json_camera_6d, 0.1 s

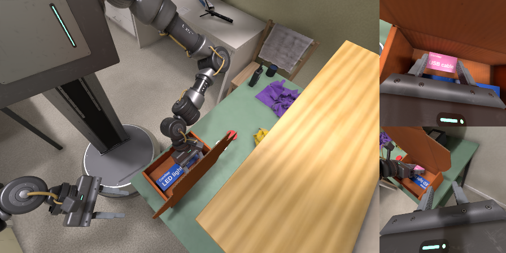R -188 214 481, 75 34 57, 0 86 -52, 45. L 30 171 703, 43 79 43, -70 59 -40, 69. Base. Camera 720, 6 -51 -86
{"right": {"position": [-0.188, 0.214, 0.481], "rotation": [0.662, -0.387, -0.642, 0.000, 0.856, -0.516], "gripper": 0.045}, "left": {"position": [0.030, 0.171, 0.703], "rotation": [0.574, 0.135, -0.808, -0.700, 0.593, -0.398], "gripper": 0.069}, "base": [0.000, 0.000, 0.000]}

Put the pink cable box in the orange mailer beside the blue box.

{"right": {"position": [-0.187, 0.213, 0.481], "rotation": [0.661, -0.388, -0.642, 0.001, 0.856, -0.517], "gripper": 0.045}, "left": {"position": [0.029, 0.175, 0.711], "rotation": [0.575, 0.137, -0.807, -0.700, 0.592, -0.399], "gripper": 0.083}, "base": [0.000, 0.000, 0.000]}
